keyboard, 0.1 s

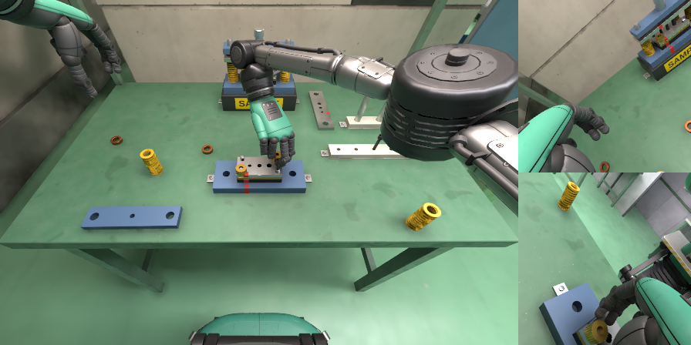R 42 386 360, -2 100 -3, 48 -2 -88, 30, tips 15 24 125, 24 69 126, 6 70 125, -10 40 66, -21 39 59. L -286 202 380, 0 100 -1, 0 -1 -100, 71, tips 15 -4 124, 24 -89 125, 6 -89 125, -10 -40 66, -21 -39 59. Base. Head 0 44. Camera 462, 0 79 62, 100 0 0

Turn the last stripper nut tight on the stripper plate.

L> x1
